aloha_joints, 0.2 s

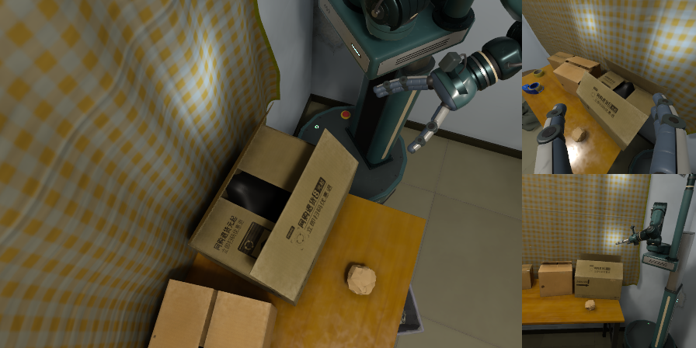R joints -74 -31 10 125 -58 84 -132, 233 375 502, 89 -6 -45, -7 -100 0, 106, tips 0 -63 122, 10 62 123, -10 62 123. Torso joints 848. Camera 534 628 1076, -6 -40 -91, -92 38 -11
[-1.291, -0.541, 0.179, 2.175, -1.017, 1.461, -2.306, 1.00, 0.000, -0.063, 0.122, 0.010, 0.062, 0.123, -0.010, 0.062, 0.123, 0.848]

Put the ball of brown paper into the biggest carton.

[-1.295, -0.536, 0.161, 2.164, -1.015, 1.474, -2.331, 1.00, 0.000, -0.063, 0.122, 0.010, 0.062, 0.123, -0.010, 0.062, 0.123, 0.822]
